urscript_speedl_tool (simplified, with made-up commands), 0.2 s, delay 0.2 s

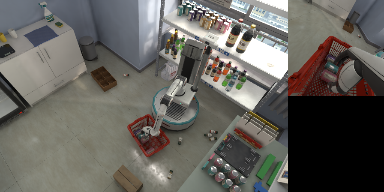R 27 2117 935, -6 99 -13, -52 8 85, 78, tips 21 17 176, 34 116 178, 9 116 178, -14 57 94, -30 56 85. Base. Camera 2333, 0 81 59, 100 -1 0

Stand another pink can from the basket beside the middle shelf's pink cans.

speedl(in_tool([-0.008, -0.014, 0.017, 0.00, 0.00, 0.00]), a=5)
rq_move(109)
set_thumb([0.000, 0.000, 0.000])
set_index([0.000, 0.000, 0.000])
set_middle([0.000, 0.000, 0.000])
set_ring([0.000, 0.000, 0.000])
set_little([0.000, 0.000, 0.000])
set_base([0.000, 0.000, 0.00])
